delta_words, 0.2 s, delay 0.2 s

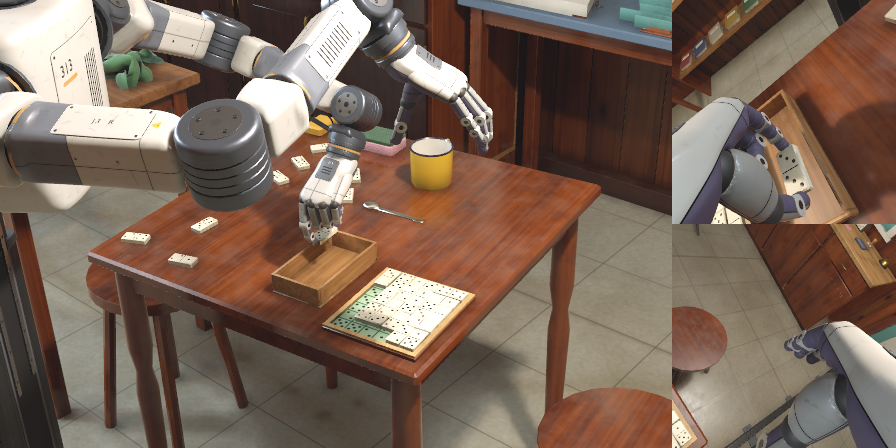R 112 609 1302, 0 100 0, 99 0 -13, 96, tips 15 -12 123, 21 106 124, 4 106 125, -13 107 122, -28 104 102. L -67 912 1586, 3 100 5, 60 -6 80, 30, tips 15 -14 124, 16 -74 125, 7 -43 64, -10 -40 57, -21 -41 52. Base. Camera 983, -2 49 87, 100 5 0

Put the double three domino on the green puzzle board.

R right 0 tipaway 0 L right 62 down 9 near 99 tipaway 2 ccw 2 tipright 2 close 15t501488498i501512498m500499499r500498499l500500499 B500500500
